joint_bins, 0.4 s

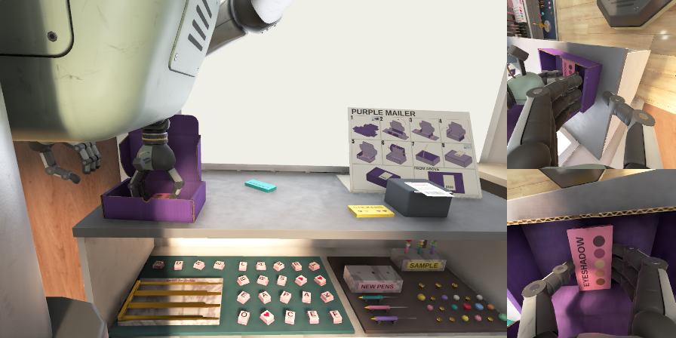R joints 93 -2 -119 80 -62 7 88, 503 46 749, 0 -1 -100, 7 100 -1, 53, tips 0 -34 145, 23 37 147, 0 37 147, -23 37 147. L joints 86 68 -104 111 -48 19 46, 465 211 831, 1 -60 -80, -1 80 -60, 31, tips 0 25 145, 23 -23 146, 0 -23 146, -23 -23 146. Torso joints 671. Base. Camera -163 -166 1029, 96 -4 -28, -4 -100 4

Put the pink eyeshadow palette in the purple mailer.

124 127 126 124 130 127 126 78 128 128 128 128 128 128 128 128 128 128 128 128 128 128 128 127 128 128 128 63 128 128 128 128 128 128 128 128 128 128 128 128 128 128 128 128
